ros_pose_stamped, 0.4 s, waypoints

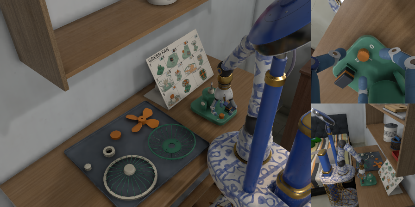R 341 -93 75, -4 -1 -100, 93 36 -4, 65, tips 0 -41 147, 35 20 146, -35 20 146. Base. Camera -499 849 1190, 64 -41 -65, -58 -82 -4
pose: {position: {x: 0.3406, y: -0.0932, z: 0.0751}, orientation: {x: -0.565, y: -0.825, z: 0.013, w: 0.013}}
gripper: {position: 0.0650}
thumb: {thumb_x: 0.0000, thumb_y: -0.0412, thumb_z: 0.1465}
index: {index_x: 0.0346, index_y: 0.0197, index_z: 0.1463}
middle: {middle_x: -0.0352, middle_y: 0.0199, middle_z: 0.1461}
base: {forward: 0.0000, left: 0.0000, turn_left: 0.000}

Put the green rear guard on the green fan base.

pose: {position: {x: 0.3417, y: -0.0648, z: 0.1143}, orientation: {x: -0.564, y: -0.825, z: 0.013, w: 0.014}}
gripper: {position: 0.1208}
thumb: {thumb_x: 0.0000, thumb_y: -0.0716, thumb_z: 0.1466}
index: {index_x: 0.0616, index_y: 0.0354, index_z: 0.1466}
middle: {middle_x: -0.0612, middle_y: 0.0356, middle_z: 0.1464}
base: {forward: 0.0001, left: 0.0005, turn_left: 0.000}
